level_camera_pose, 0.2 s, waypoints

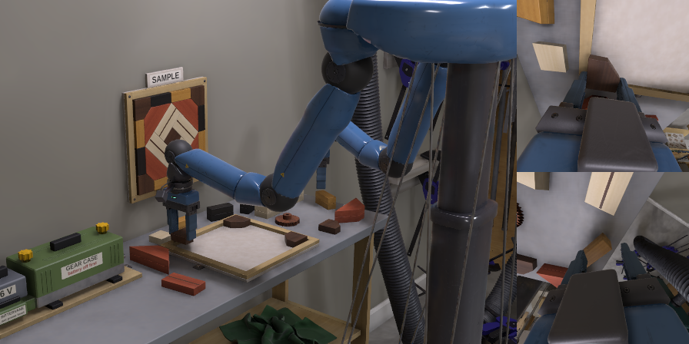R 202 779 2378, 0 100 0, 7 0 100, 64. L -205 795 1982, 2 100 0, 77 -1 -64, 56. Base. Camera 852, 0 30 95, 100 0 0
R550695844500600500507500600064 L449699746502600500577499436056 B500500500

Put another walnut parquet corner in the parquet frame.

R550695844500600500508500600064 L449702746502600500577499436047
